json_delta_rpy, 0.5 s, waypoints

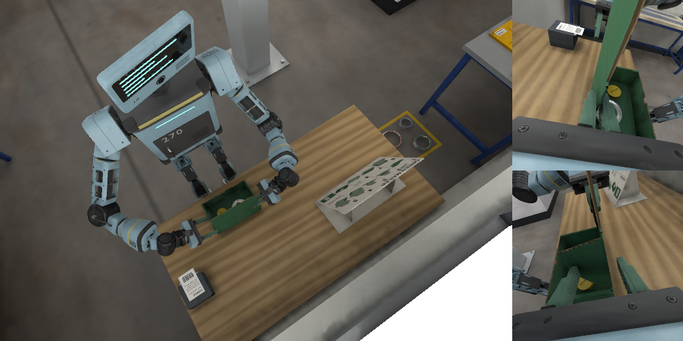R 454 -114 165, 2 88 -48, 100 -3 -1, 60. L 475 89 165, -5 -88 -47, -100 5 2, 7. Base. Camera 823 -4 1435, -35 14 -93, 53 84 -7

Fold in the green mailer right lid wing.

{"right": {"position": {"x": 14.0, "y": 37.0, "z": -3.2}, "rotation": {"roll": 0.5, "pitch": 0.0, "yaw": 0.0}}, "left": {"position": {"x": 1.7, "y": 0.1, "z": 0.0}, "rotation": {"roll": 0.0, "pitch": -0.1, "yaw": 1.2}, "grip": 0.04}, "base": {"forward": 0.1, "left": 0.0, "turn_left": 0.0}}
